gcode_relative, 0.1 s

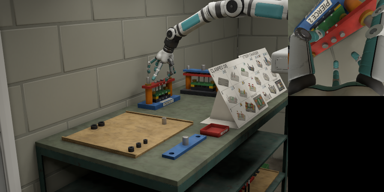R 896 -116 175, 44 0 -90, 90 1 44, 96, tips 0 -56 146, 112 -36 130, 33 45 147, -33 45 147, -111 -36 131. Base. Camera -250 1588 544, 58 -78 -23, -81 -59 -4

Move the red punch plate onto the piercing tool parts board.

G91 G1 X-0.1 Y-0.7 Z-5.9 A0.0 B0.0 C0.0 S96.1
